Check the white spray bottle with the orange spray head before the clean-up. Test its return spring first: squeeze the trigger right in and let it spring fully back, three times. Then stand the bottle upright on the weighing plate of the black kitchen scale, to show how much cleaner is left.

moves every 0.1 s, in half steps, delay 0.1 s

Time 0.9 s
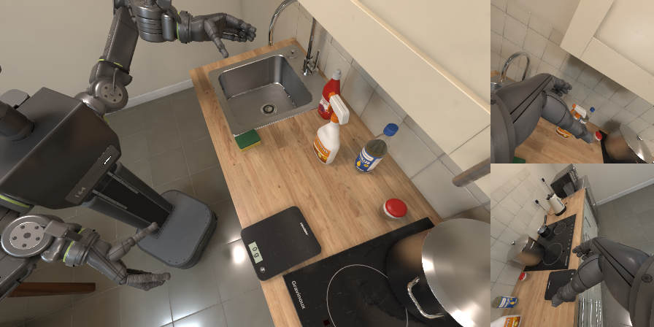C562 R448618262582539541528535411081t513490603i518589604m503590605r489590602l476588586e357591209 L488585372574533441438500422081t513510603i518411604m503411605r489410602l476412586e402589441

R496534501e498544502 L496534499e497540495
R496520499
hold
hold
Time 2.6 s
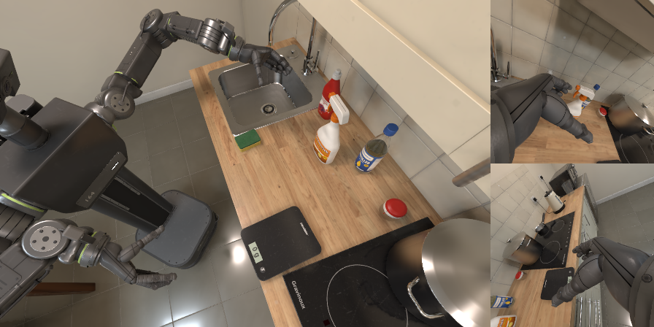C562 R448623262582539541528535411081t513490603i518589604m503590605r489590602l476588586e356596209 L512614377547543422418488444081t513510603i518411604m503410605r489410602l476412586e412609442

L581606527496524499500
L576610528494522497500
L570614527493520493500
L566614526492518490500
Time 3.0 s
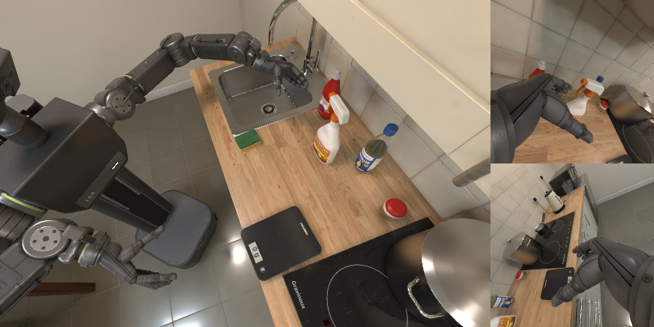C562 R448623262582540541528535411081t513490603i518589604m503590605r489590602l476588586e356596209 L525631381534541415411487457081t513510603i518411604m503410605r489410602l476412586e422628439

L563616525492514488500
L563616525492510486500
L561618521492508486500
L560618517493506484500
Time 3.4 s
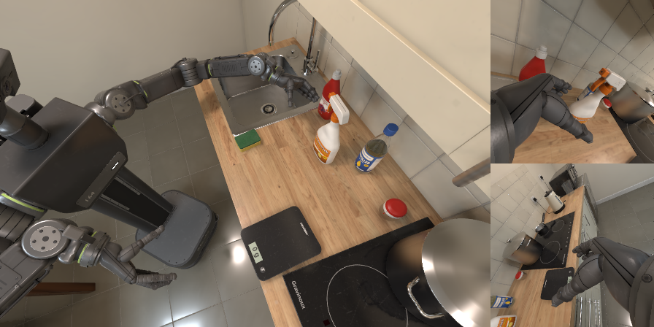C562 R448623262582540541528535411081t513490603i518589604m503590605r489590602l476588586e356596209 L536650386529534411406491466081t513510603i518411604m503410605r489410602l476412586e428646431

L557616508495504485500
L555608502495502485500
L546588494496502489500
L534566492497500491500
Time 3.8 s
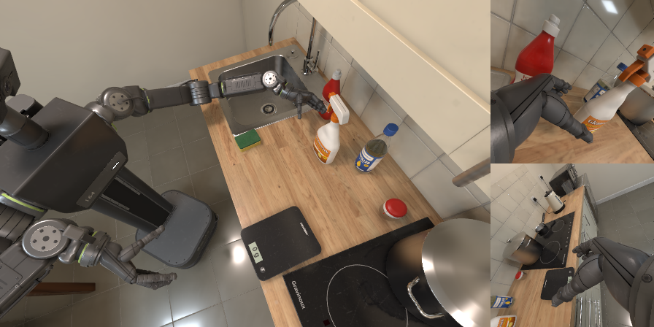C562 R448623262582540541528535411081t513490603i518589604m503590605r489590602l476588586e356596209 L547670388529528408405498469081t513510603i518411604m503410605r489410602l476412586e438661412

L519538493
hold
hold
hold
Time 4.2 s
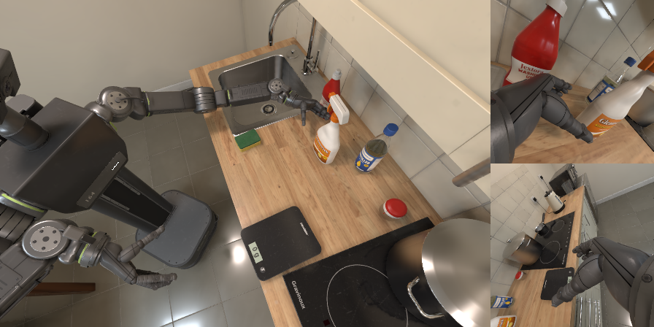C562 R448623262582540541528535411081t513490603i518589604m503590605r489590602l476588586e356596209 L550676387529527408405500469081t513510603i518411604m503410605r489410602l476412586e442661407

hold
L496498497
hold
hold
L501498482
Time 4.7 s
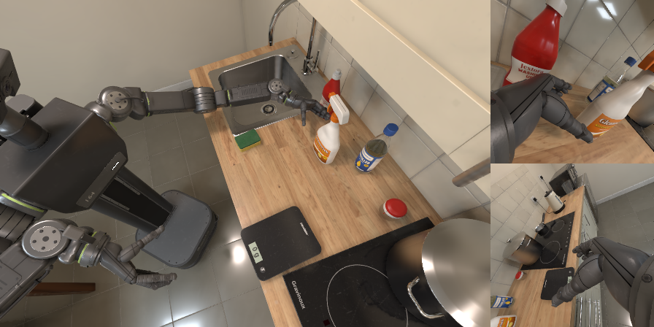C562 R448623262582540541528535411081t513490603i518589604m503590605r489590602l476588586e356596209 L550676387530527408405500469081t513510603i518411604m503410605r489410602l476412586e442661407

L507500463
L517502430
L522506410
L523506407500498500500
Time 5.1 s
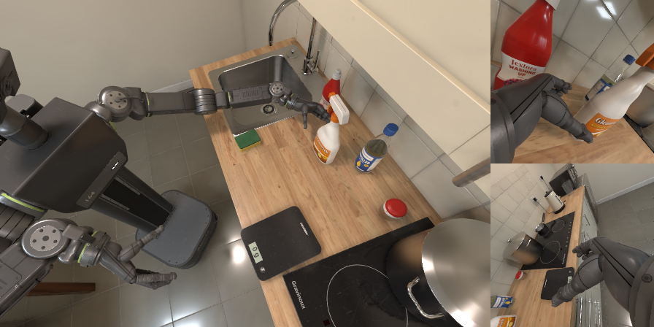C562 R448623262582540541528535411081t513490603i518589604m503590605r489590602l476588586e356596209 L552676382530527408405500469081t513510603i518411604m503410605r489410602l476412586e443662404

L518504420
L511502439
L507500459
L503498474
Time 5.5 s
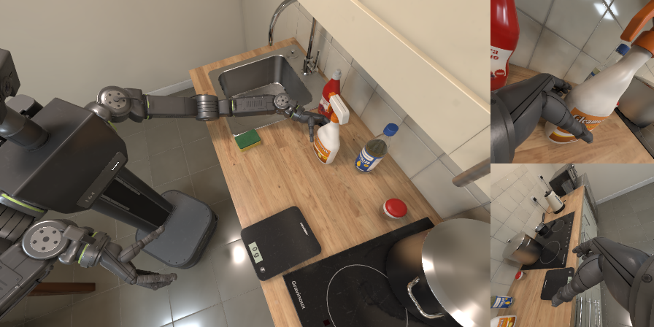C562 R448623262582540541528535411081t513490603i518589604m503590605r489590602l476588586e356596209 L556677367530527409405500468081t513510603i518411604m503410605r489410602l476412586e446662396

L500498488
hold
hold
hold
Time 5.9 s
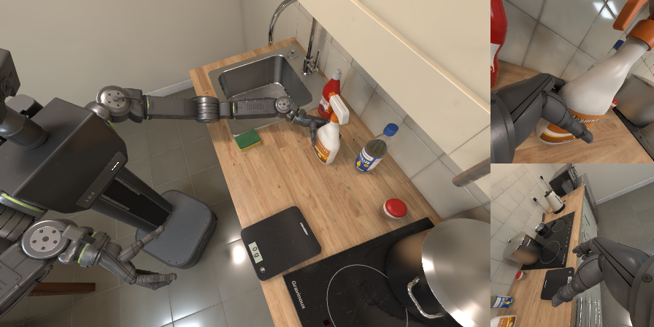C562 R448623262582539541528535411081t513490603i518589604m503590605r489590602l476588586e356596209 L557678365530527409405500468081t513510603i518411604m503410605r489410602l476412586e447662395

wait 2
L494496499
L492496499
hold
L494496501
hold
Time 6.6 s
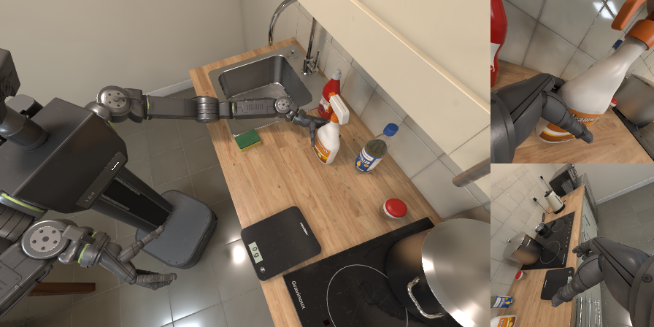C562 R448623262582539541528535411081t513490603i518589604m503590605r489590602l476588586e356596209 L556677365530527409405500468081t513510603i518411604m503410605r489410602l476412586e446662395

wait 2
Lt500495501i500505501m500505500r500505500l500503502
Lt500490501i500510501m500511500r500511500l500508504
Lt500489501i500513501m500512500r500512500l500509504
Lt500488500i500512500m500512500r500512500l501509504
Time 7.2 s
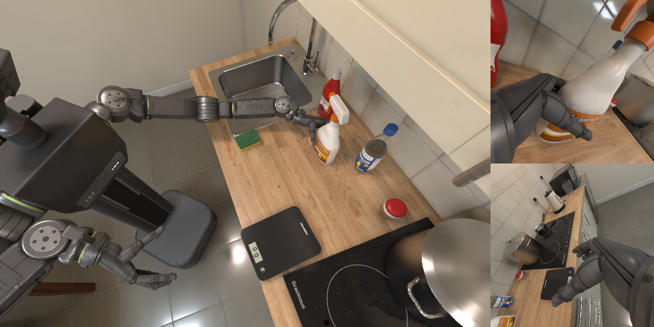C562 R448623262582540541528535411081t513490603i518589604m503590605r489590602l476588586e356596209 L556677365530527409405500468077t513506604i518417605m503415605r490415602l476415588e446662396

Lt500488500i500511500m500512500r500512500l501507502
Lt500488500i500511500m500512500r500512500l500511502
Lt500487500i500499500m500505500r500512500l500514501
Lt501483499i500506500r500501500l500504500
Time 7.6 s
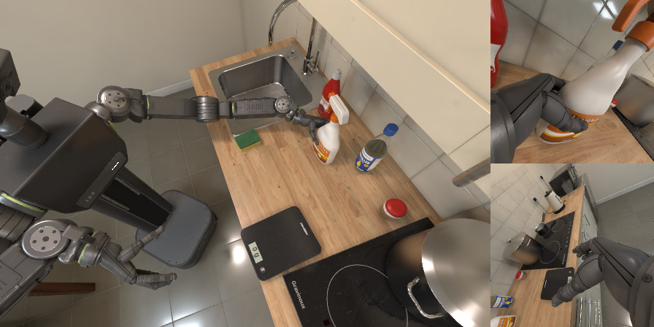C562 R448623262582540541528535411081t513490603i518589604m503590605r489590602l476588586e356596209 L556677365530527409405500468053t513494605i518429606m503429605r489429602l477427592e446662396

Lt502464492i500515498m500506498r500503499
Lt504449481i499525495m500512497r501506499l500499500
Lt504451482r501506499l500503500
Lt504452481i499527494m501515497r501507499
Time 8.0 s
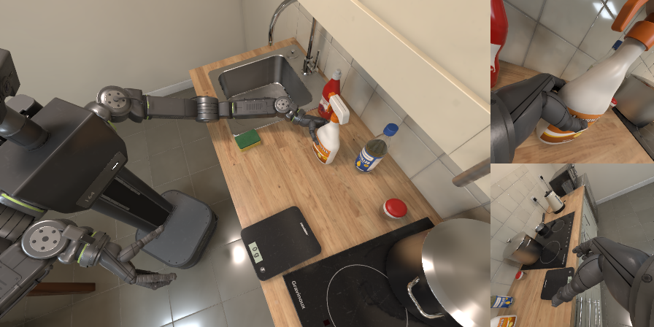C562 R448623262582539541528535411081t513490603i518589604m503590605r489590602l476588586e356596209 L556677365530527409405500468050t513492605i518429606m503429605r489429602l477431592e446663396

hold
Ll500504500
Lm500515497
hold
L496496499
L496482499500498500500
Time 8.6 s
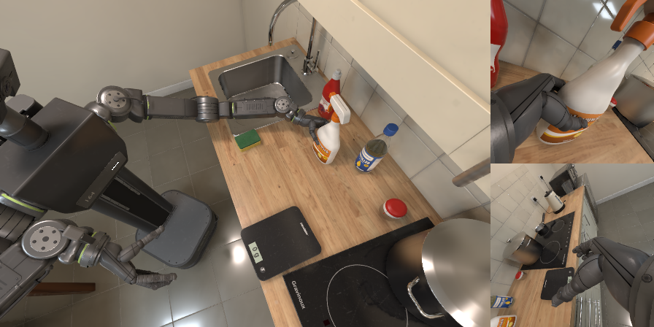C562 R448623262582540541528535411081t513490603i518589604m503590605r489590602l476588586e356596209 L556677365530527409405500468050t513491605i517429606m503429605r490429602l476432591e446663395

L494462497
L484438477502496498500e487496540
L466424449502494498500
L446430417500494498500i501527494l502502500
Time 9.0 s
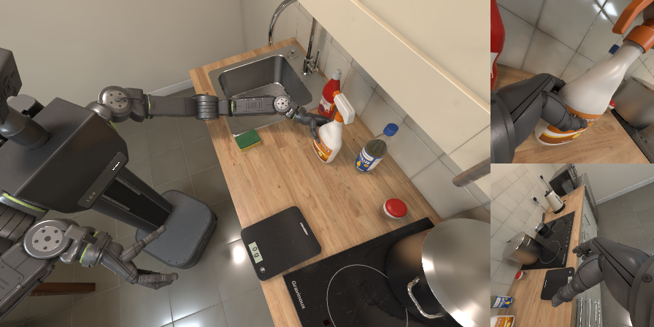C562 R448623262582540541528535411081t513490603i518589604m503590605r489590602l476588586e356596209 L555671362533529410406500466049t513491605i516429605m502429605r489429602l476432591e444662401

L432450392498496498500
L428470378
R498500498 L427486373t503452481r500507500l500504501
R513500504498500500500 L429490374
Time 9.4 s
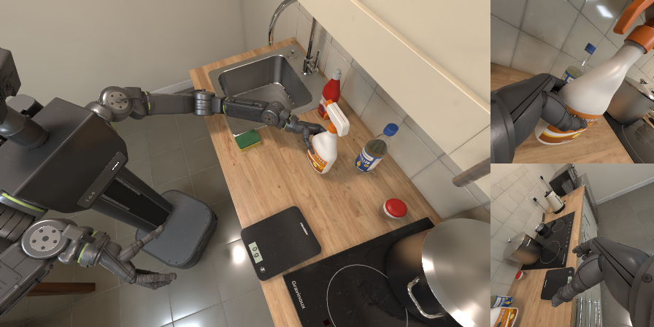C562 R448623262582540541528535411081t513490603i518589604m503590605r489590602l476588586e356596209 L545665344535529411407501464050t512491605i517430606m502429605r489429602l477432591e440666405

R531500510496500497500 L428492378498498498500
R561500521492500497500 L428492378498500498500
R588502528489500496500 L430492378
R611502536487500496500e608486558 L430494378498504500500
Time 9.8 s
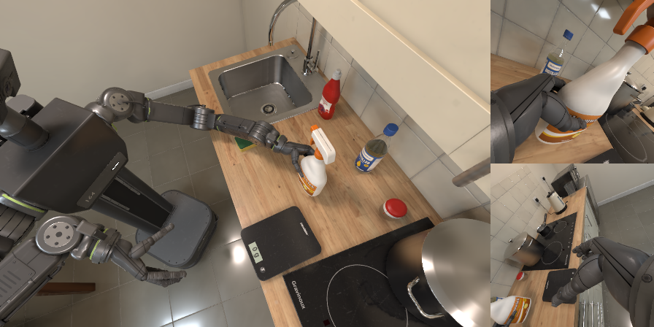C562 R455624264582540540528532410081t513490603i518589604m503590605r489590602l476588586e361596211 L535665326535529411407501464050t511491605i517430606m502429605r489429602l476431592e437675396

R625504541485500495500e612490569 L432494378498506500500
R628502543485500493500e610494577 L432494378498510500500
R626504543485500493500 L430494378498510500500
R625502541485502493500 L432494380498510500500t506452481l501504500
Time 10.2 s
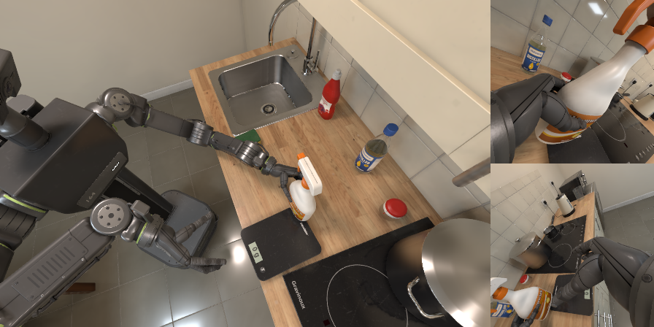C562 R476625270583542537529524407081t513490603i518589604m503590605r489590602l476588586e379593222 L525665305532528410406501467050t511491605i517430606m502429605r489429602l476431592e434682383

R619502538485502493500 L433494386498510500500
R600500532487502494500 L444494405498510498500
R575500526491500494500 L456494427
R542498516 L473494457
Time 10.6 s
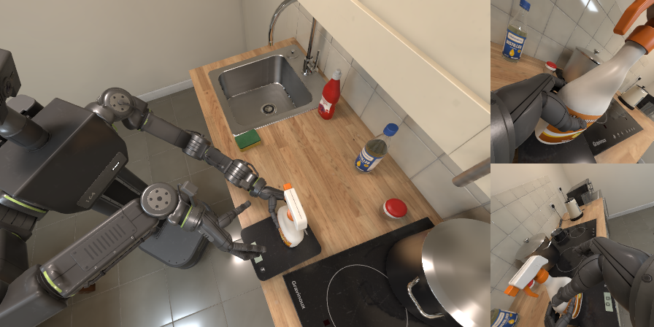C562 R495625276584542533529516406081t513490603i518589604m503590605r489590602l476588586e394595235 L515665287528528408404501472050t511491605i517430606m502429605r489429602l476432592e431685370

L483494479500502500500
hold
hold
hold
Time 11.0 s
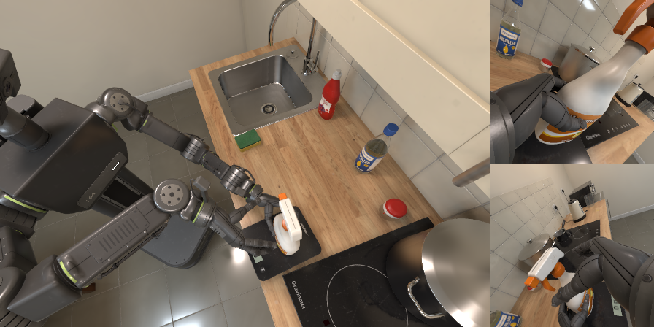C562 R500625278585542533529514406081t513490603i518589604m503590605r489590602l476588586e397597239 L513665283527528408404501473050t511491605i517430606m502429605r489429602l476432592e430686366

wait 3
R494496501
R492496501
hold
Lt507452480l500505501
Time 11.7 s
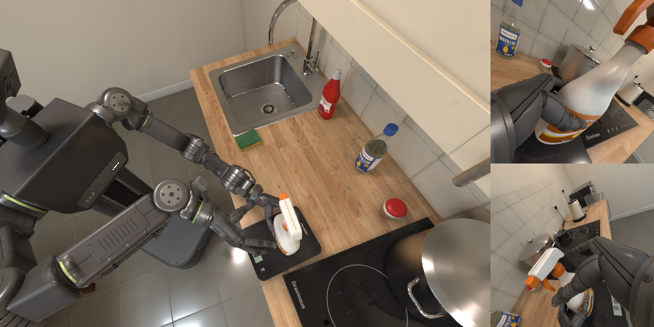C562 R499625278585541533529514406081t513490603i518589604m503590605r489590602l476588586e397597239 L513665283526528408404501473050t511491605i517430606m502429605r489429602l476432592e430685366

hold
hold
R506504501 Ll501503500
R520512504504502501500
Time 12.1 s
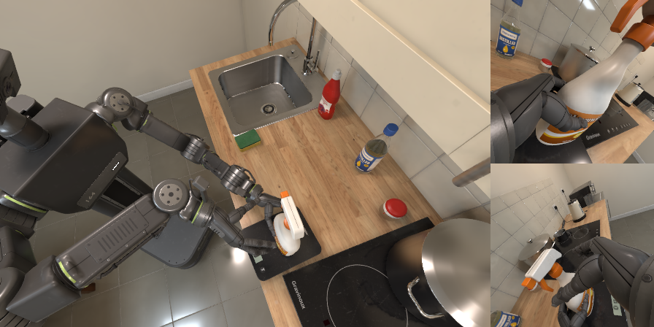C562 R499625278585541533529514405081t513490603i518589604m503590605r489590602l476588586e397597239 L513665283526528408404501473049t513491605i517430606m502429605r489430602l476433592e430685366

R537524509506502499500
R550530513506502499500
R550528515504500499500
R542522514
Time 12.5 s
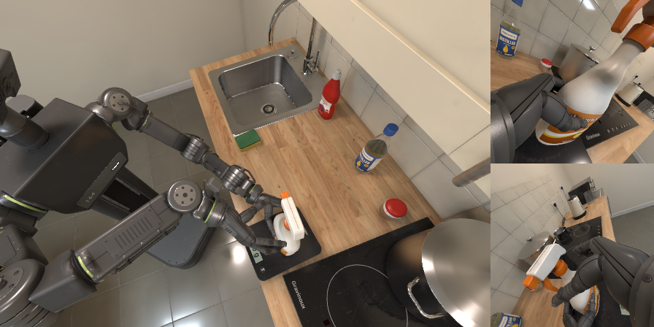C562 R506629279585541533528517406081t513490603i518589604m503590605r489590602l476588586e401600243 L513665283527528408404501473049t513491605i517430606m502429605r489430602l476432592e430685366

R528514511
R521510510
L496494501t504452481
R504502503
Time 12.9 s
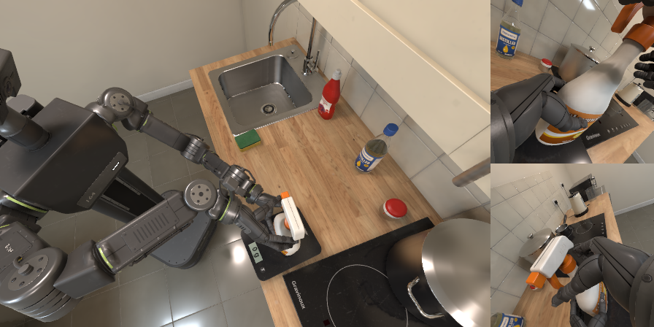C562 R512632281585540534529518406081t513490603i518589604m503590605r489590602l476588586e405604248 L513665283527528408404501473049t513491605i517430606m502429605r489430602l476432592e430685366

R498500502
hold
hold
R500498502
R501500504
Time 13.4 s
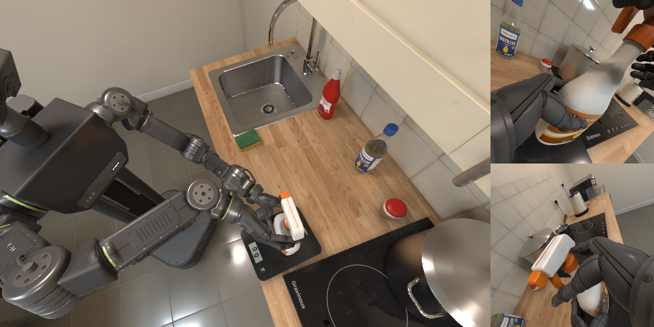C562 R513633281585540534529518406081t513490603i518589604m503590605r489590602l476588586e406604249 L513665283526528408404501473049t513491605i517430606m502429605r489430602l476432592e430685366

R501500504
hold
hold
R496496499
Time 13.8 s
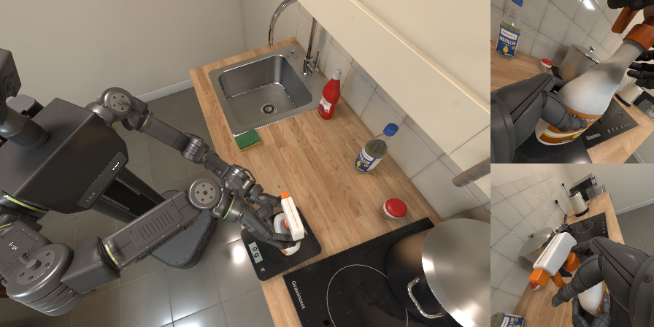C562 R513633282585540534529518406081t513490603i518589604m503590605r489590602l476588586e406605250 L513665283526528408404501473049t513491605i517430606m502429605r489430602l476432592e430685366

Lt503452481m502515497
hold
Rt500505501i500495501m500494500r500495500l500496502
Rt500511501i500489501m500489500r500489500l500492504
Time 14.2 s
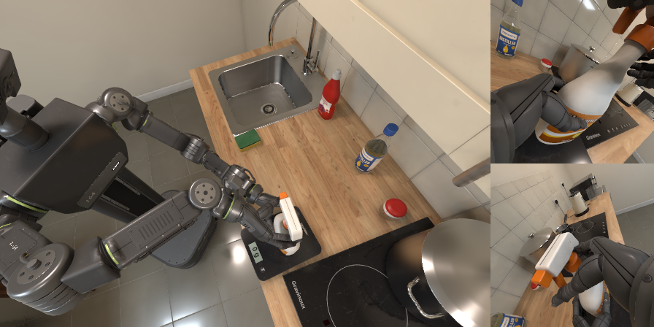C562 R514633282585540534529518406081t513490603i518589604m503589605r489590602l476588586e406605250 L513665283526528408404501473050t512491605i517430606m503429605r489429602l476432592e430685366

Rt500511501i500487501m500488500r500488500l500492504
Rt500512500i500489500m500488500r500488500l500494503
Rt500512500i500489500m500488500r500488500l501493503
Rt500508500i500489500m500488500r500488500l501490502
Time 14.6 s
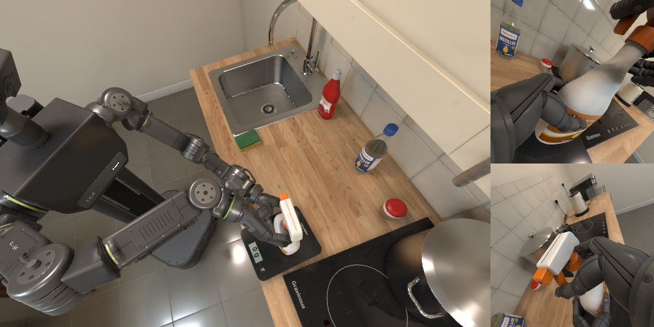C562 R514633282585540534529518406059t513503605i518574606m503575605r490576602l476579590e406605250 L513665283526528408404501473050t511491605i517430606m503429605r489429602l476431592e430685366

Rt500502500i500501500m500500499r500501500l500492501
Rt502522499i500495500m500498500r500499500
Rt504542492i500486498m500494498r500497500
Rt505552484i499475496m500486498r500493500
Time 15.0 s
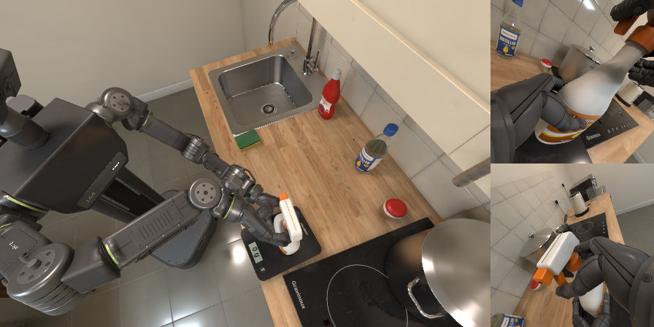C562 R514633282585540533529517406054t512506605i518572606m503574605r489576602l477570592e406605250 L513665283527528408404501473050t511491605i517430606m503429605r489429602l476431592e430685366

Rt505541485i499474495m500484497r500491500
Rt506539482i499470492m500478496r500490499l500497500
Rt507540481i499469491m500477495l500492500
Rr501490499 Lt506452481l500505501
Rm500479495r501490499
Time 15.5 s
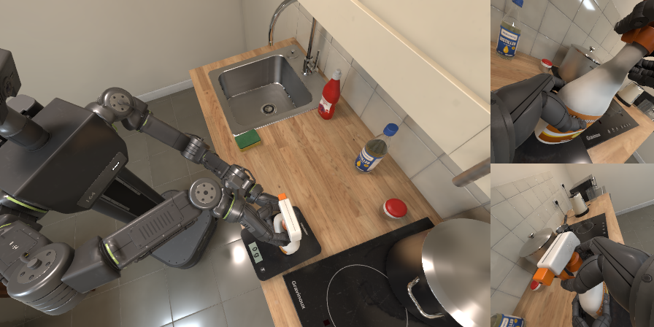C562 R514633282585540533529517406040t510517604i517568605m503570605r489573602l477567592e406605250 L513665283527528408404501473050t511491605i517430605m503429605r489429602l476431592e430685366

hold
Rt507533488i500477495m500484497r500492500l500499500 Lt507452481l501504500
Rt502512498i500492499m500495499r500497500l501500500
Rt500499500i500501500m500501500r500501500l500501500
Ri499502500m500501500r500502500l500502500
Rt500501500i499502500m500501500r500502500l500502500
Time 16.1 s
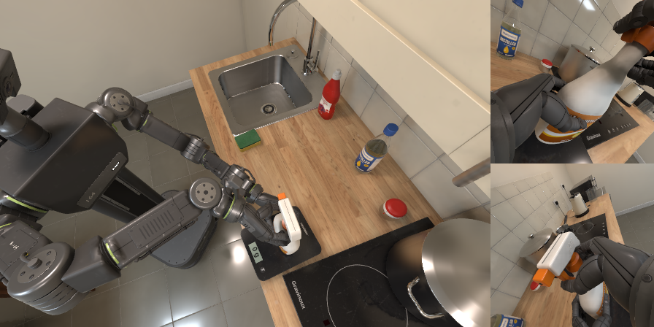C562 R514633282585540533529516406044t510514604i517569605m503571605r489574602l477564592e406605250 L513665283527528408404502472050t512492605i517430605m504429605r489429602l477431592e430686366

Rt501504500m500501500r500501500l500502500
Rt501501500i500503500m500503500r500504500l500507500
Rt502494500i501509500m500509500r501507500l500512499 L496494501498500500500
Rt503489500i501514500m500514499r501515500l501514497 Ll499505501
